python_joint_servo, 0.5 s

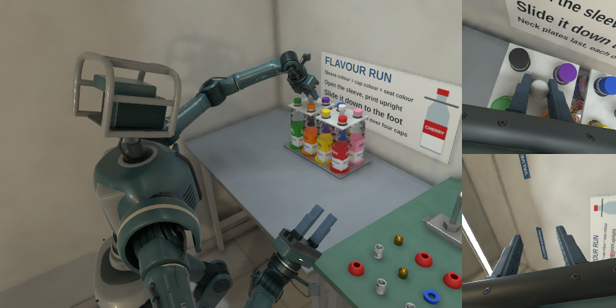R joints 29 84 -62 137 -84 -70 46, 411 -275 256, 75 17 64, 62 14 -77, 50. L joints 104 36 -87 55 -110 79 41, 693 368 239, 53 23 -82, 39 -92 0, 25. Torso joints 267. Base. Camera 140 -775 788, 14 84 -53, 96 -24 -13
right.servo_j([0.499, 1.470, -1.076, 2.395, -1.473, -1.220, 0.797])
right.gripper.move(0.050)
left.servo_j([1.815, 0.632, -1.516, 0.951, -1.928, 1.382, 0.709])
left.gripper.move(0.025)
torso.move(0.267)
base.move(0.000, 0.000, 0.000)

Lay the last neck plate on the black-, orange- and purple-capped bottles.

right.servo_j([0.496, 1.467, -1.078, 2.392, -1.478, -1.222, 0.798])
left.servo_j([1.860, 0.624, -1.546, 0.944, -1.897, 1.408, 0.701])
left.gripper.move(0.044)
torso.move(0.269)
